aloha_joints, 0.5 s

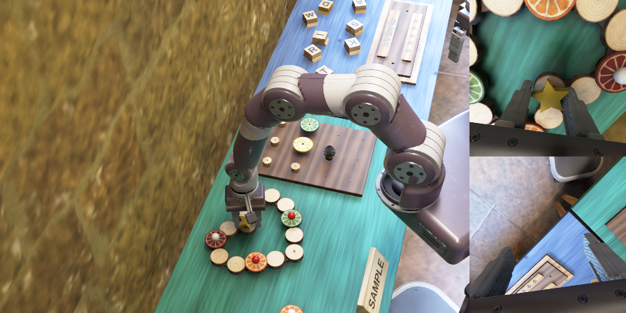R joints 18 10 4 136 0 30 -18, 313 -270 278, 0 0 -100, 0 100 0, 94. L joints 36 37 53 73 0 18 -71, 357 405 38, -1 -1 -100, 57 82 -1, 44. Torso joints 851. Base. Camera -465 890 1376, 57 -33 -75, -56 -83 -7
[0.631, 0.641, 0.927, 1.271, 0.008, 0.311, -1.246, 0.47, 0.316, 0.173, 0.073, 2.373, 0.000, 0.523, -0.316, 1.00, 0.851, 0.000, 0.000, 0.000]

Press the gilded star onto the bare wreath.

[0.631, 0.662, 0.926, 1.258, 0.006, 0.306, -1.244, 0.36, 0.316, 0.174, 0.074, 2.374, 0.001, 0.521, -0.317, 1.00, 0.852, 0.000, 0.000, 0.000]
